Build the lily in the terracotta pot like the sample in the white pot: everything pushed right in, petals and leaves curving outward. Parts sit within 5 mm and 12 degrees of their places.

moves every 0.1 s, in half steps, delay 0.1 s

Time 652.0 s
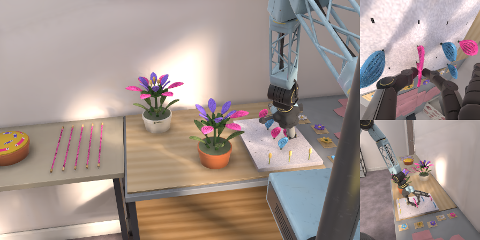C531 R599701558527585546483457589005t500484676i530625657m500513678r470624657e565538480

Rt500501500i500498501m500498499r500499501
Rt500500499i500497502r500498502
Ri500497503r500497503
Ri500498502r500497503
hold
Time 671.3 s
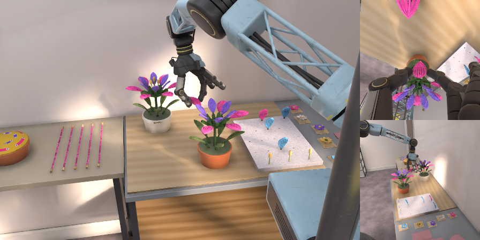C531 R505661552517597484578496563033t500469676i530618662m500526678r470621660e518554457

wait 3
R503502497
R504504495
R505504493
R505504493
R505504493
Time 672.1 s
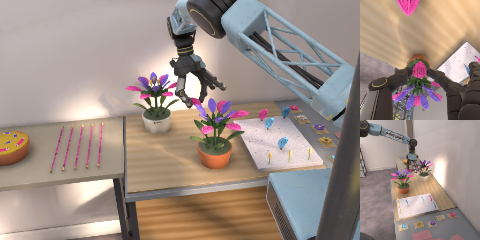C531 R506661552517597484578496563033t500469676i530618662m500526678r470621660e518553457

R505504493
R508504492
R508504492
R504504495
hold
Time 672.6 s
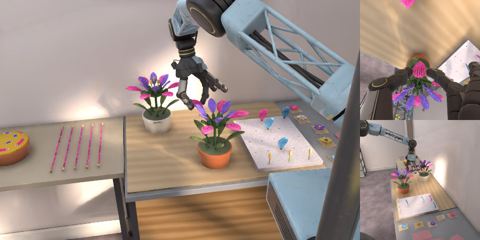C531 R507662550517597484578496563033t500469676i530618662m500526678r470621660e518552456

hold
hold
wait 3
R505504493
R509508489
R510508487
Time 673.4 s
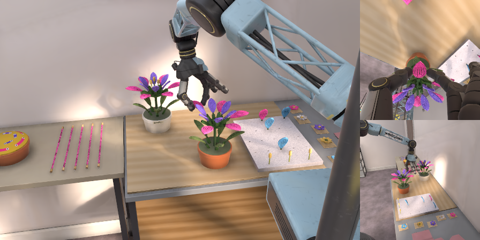C531 R508664549517597484578496563033t500469676i530618662m500526678r470621660e518552455

R509506491
hold
R501500498
hold
hold
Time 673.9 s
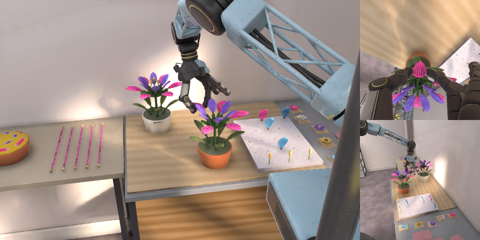C531 R509665547517597484578496563033t500469676i530618662m500526678r470621660e517551454

Rm500499500
Rt500501500
Rt500499500m500501500
hold
Rt500498500m500501500
Rt500498500m500501500
Rt500496500m500503500
Rt500492500i500502498m500509500r500501499
Ri500504497r500502498
Rt500496500i500505496m500506500r500503497
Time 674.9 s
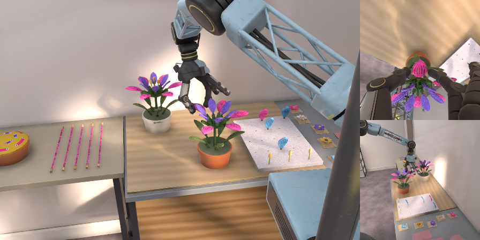C531 R509665547517597484578496563045t500464676i530618662m500532678r470621660e517551454

Rt500499500i500505496r500504496
hold
Rt500501500r500505496
R500496500
R499490502i500501499
R498482504
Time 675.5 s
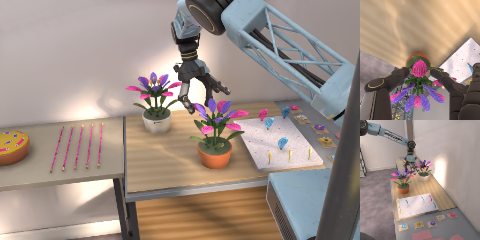C531 R509664547517597484578496563051t500461676i530624658m500536678r470623658e517550454

R498474505
R498470505
R496472505
R497480503
R499490502
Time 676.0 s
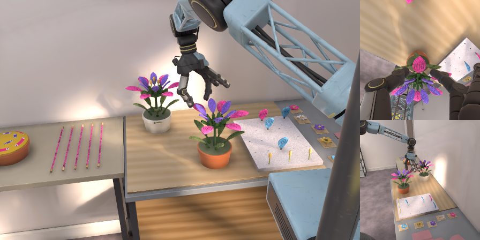C531 R508658548517597484578496563051t500462676i530625657m500536678r470625657e519548454

R500496500
hold
hold
hold
R500486511502492501500
R498474523503480499500
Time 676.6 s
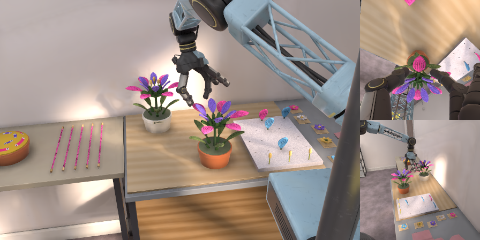C531 R508657549517597484577496563051t500462676i530625657m500536678r470625657e519548454

R504472541505462498500
R511480555507444499500e506502507
R520488568507434499500e511502516
R531496573506430496500
R540502577502430495500
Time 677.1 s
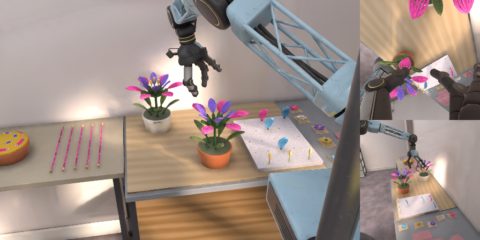C531 R511651562522597498543492590051t500462676i530625657m500536678r470625657e521548456

R550508575500430496500
R559512570497430497500
R566514564497430497500
R570518559495432496500
R574522555493432497500
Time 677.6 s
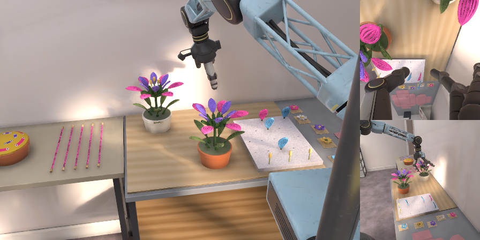C531 R525654581523597511480493598051t500462676i530625657m500536678r470625657e530548466

R581526549490432498500e560494538
R586526543489432500500
R587528536489434500500
R589532531488434501500
R591538523488434503500
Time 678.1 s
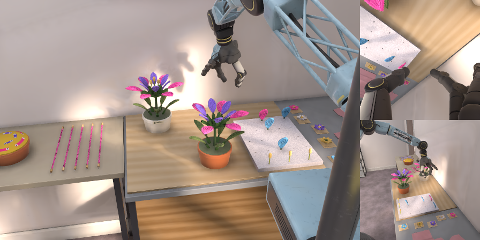C531 R546661593517597515427503569051t500462676i530625657m500536678r470625657e547547477

R594542515489436506500
R591546507487436510500
R591550503486436511500
R587558497488436512500
R578564491488440512500e600526536
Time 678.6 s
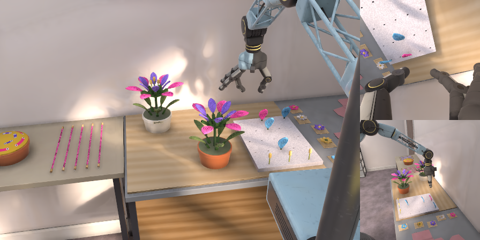C531 R567672596505599510402503522051t500462676i530625657m500536678r470625657e573547488

R562564488491454511500e579532529
R544560489493470510500e559532524
R526550492498484505500
R512534497
R503518497
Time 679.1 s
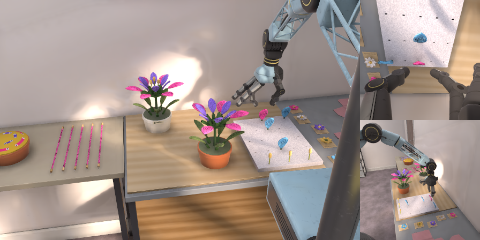C531 R582688594494600503401495484051t500462676i530625657m500536678r470625657e592554496

hold
R500498500
hold
hold
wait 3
R500508500
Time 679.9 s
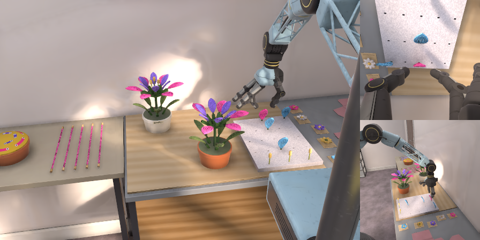C531 R582690593495600503401495485051t500462676i530625657m500536678r470625657e592555496

R500516500
R502526501
R501530503
R500532500
R500530500
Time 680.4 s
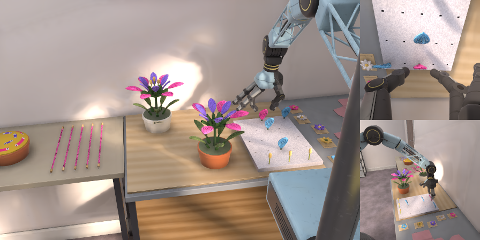C531 R582694594495600503401495485051t500462676i530625657m500536678r470625657e592558498

R500522500
R500514500
R498508499
hold
R500500500
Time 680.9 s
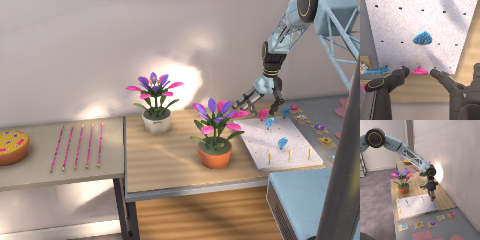C531 R582699594495600503401495485051t500462676i530625657m500536678r470625657e592562499

hold
Rt500502500m500498500
Rt500505500m500495500
Rt500505500
Rt500505500m500495500
Rt500505500m500495500
Rt500505500m500495500
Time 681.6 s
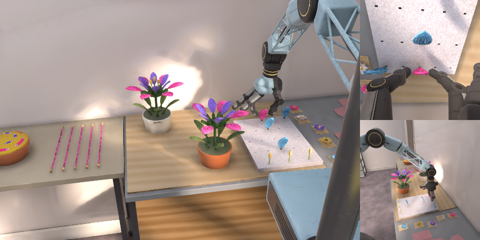C531 R582700594495600503401495485042t500466676i530625657m500532678r470625657e592562499

Rt500505500m500495500
Rt500501499i500499501m500498499r500499501
Ri500497503m500498499r500497503
Ri500496504r500496503
Rt500501500i500495504
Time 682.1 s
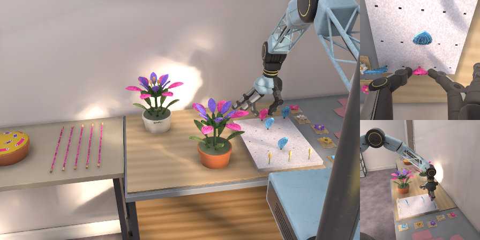C531 R582700594495600503401495485037t500469676i530624657m500529678r470624657e592562499

hold
Rr500497502
R500498500i500499501
R500490500
R500480500
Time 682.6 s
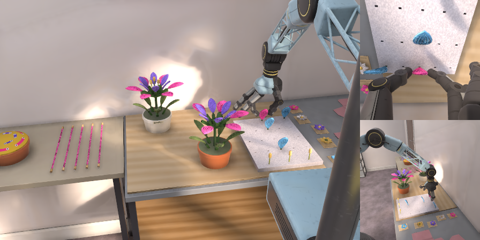C531 R582700594495600503401495485036t500469676i530619662m500529678r470619661e592562499

R500464500m500498500r500499501
R500452500
R500438500
R501434498t500502500
R500444500
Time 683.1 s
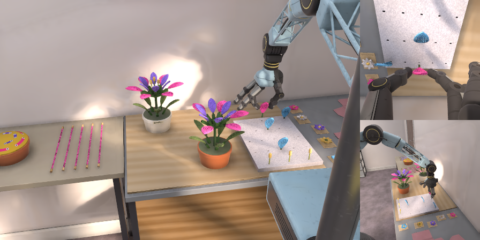C531 R582690594495600504401495485036t500469676i530618662m500528678r470618662e592555496

R500462500
R499482502m500497499e493492495
R500494500
hold
hold
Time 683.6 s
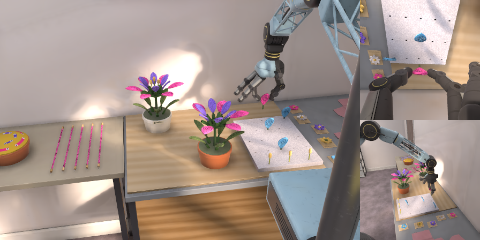C531 R582681594495600504401495485035t500470676i530618662m500528678r470618663e592550494

Rm500498500
hold
R500488500498502504500
R496470498495504511500
R493450495488508523500
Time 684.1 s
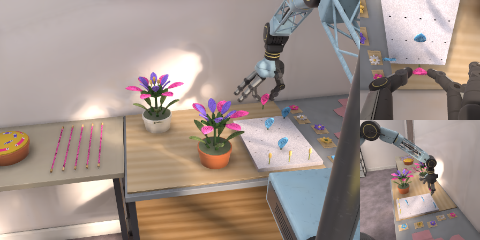C531 R582681594494600503401495485035t500470676i530618662m500528678r470618663e593550494

R486434487479516539500t500502499
R478420481470522548500
R466408474466526548500
R449406467462528540500
R437406459463528529500m500497499
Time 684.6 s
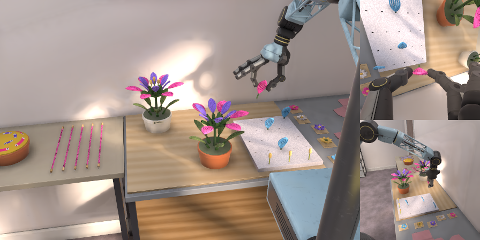C531 R577662589463592488407463504034t500470676i530618662m500528678r470618663e608549494

R426410450463526514500
R418416444465526500500e457454474
R409426438469526486500e432442466
R403436437475526473500
R406448436481526463500
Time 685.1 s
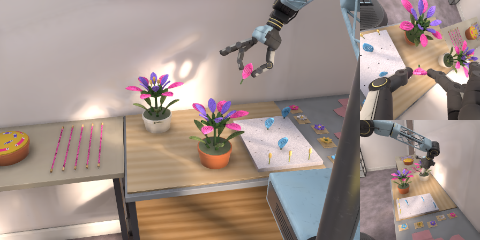C531 R557640576451583473416462539033t500470676i530618662m500527678r470618663e603539488

R409460438488524458500e409442449
R412470441493522451500e409454449
R412478441498522446500e414466453
R409488440502524442500e418476459
R409496440507524440500e418488464
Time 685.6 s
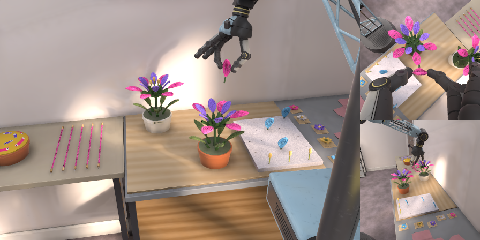C531 R534631560479594473420500561033t500470676i530618662m500527678r470618663e580525475

R412504441512522438500e414504471
R414514442517522437500e411518478
R416522443521522437500e404532484
R422528448525518443500e395540480
R432532452525516448500
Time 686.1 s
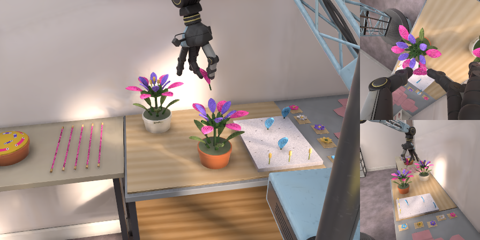C531 R513632545527595484445529578033t500470675i530618662m500527678r470618663e557527468

R437536455528516451500
R440546454533514451500
R440556454535514450500
R444566453542514451500
R454576456546512455500
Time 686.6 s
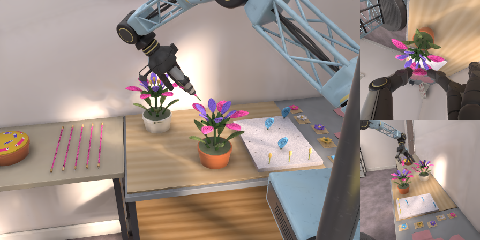C531 R498641534561579499469526591033t500470675i530618662m500527678r470618663e527542459

R472578464542508464500
R492574474533506475500
R510556487519504487500
R518536495
R513516499
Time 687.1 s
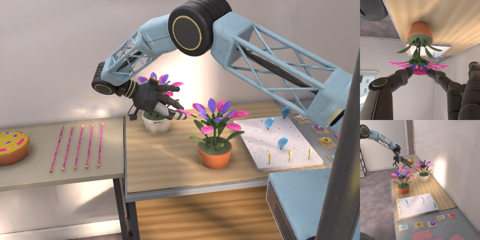C531 R491660525583553515483499599033t500470675i530618662m500527678r470618663e507562449

R506506501
hold
hold
hold
hold
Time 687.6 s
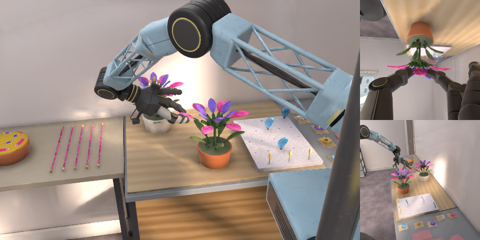C531 R493662525583553515483499599033t500470675i530618662m500527678r470618663e507563449

hold
R506502501
R510502502
R512504503
R510504502
R508506501
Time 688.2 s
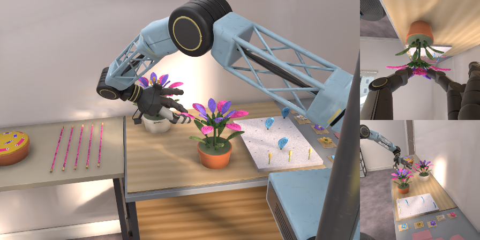C531 R495662526583553515483499599033t500470675i530618662m500527678r470618663e507562450

R508504501
R509504500
R509504500
R506504501
hold
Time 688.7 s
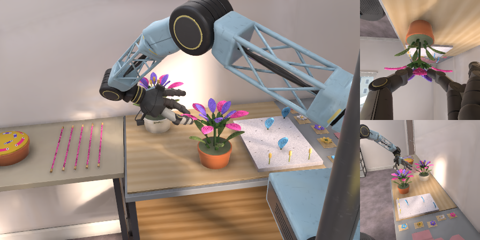C531 R497664526583553515483499599033t500470675i530618662m500527678r470618663e508562450

hold
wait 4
R506504501
R513508501
R516508503
R513506501
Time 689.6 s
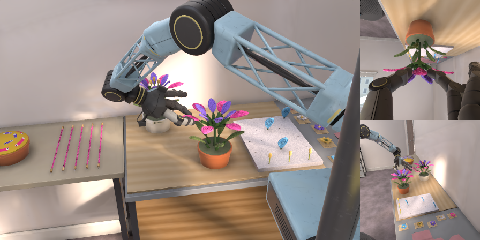C531 R498665526583553515483499599033t500470675i530618662m500527678r470618663e508562450

R506504501
hold
R502500501
hold
hold
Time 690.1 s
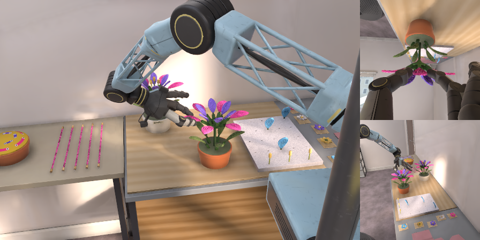C531 R499666526583553515483499599033t500470675i530618662m500527678r470618663e508561451

hold
hold
R504500500
hold
R502500501t500501500
Rm500499500
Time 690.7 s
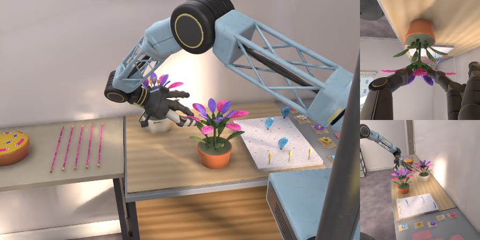C531 R500666526583553515483499599032t500471675i530618662m500526678r470618663e509561451

hold
hold
Rt500501500m500499500
Rt500499500m500500499
hold
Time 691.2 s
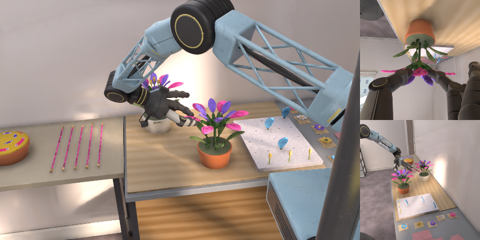C531 R500666526583553515483499599034t500470676i530618662m500527678r470618663e509561451

Rt500499500m500501500
Rt500498500m500501500
Rt500495500m500506500
Rt500491500i500503497m500509500r500504497
Rt500494500i500505496m500507500r500505496
